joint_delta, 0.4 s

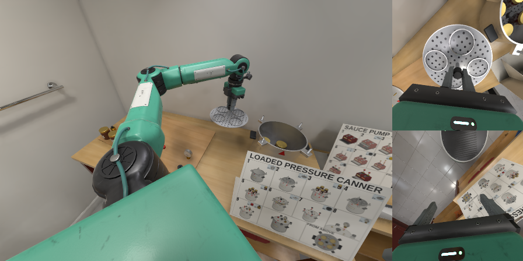R joints 106 44 -82 129 -69 97 -93, 398 -148 1146, 0 0 -100, 0 100 0, 110. L joints 102 68 -93 92 -85 97 14, 580 482 1087, 0 -1 -100, -18 -98 1, 21. Torso joints 656. Base. Head 57 41. Camera 101 73 1455, 40 63 -66, 84 -54 0

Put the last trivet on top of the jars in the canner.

R500500500501500500501500 L490375517435510501570479 B500500500 E500500
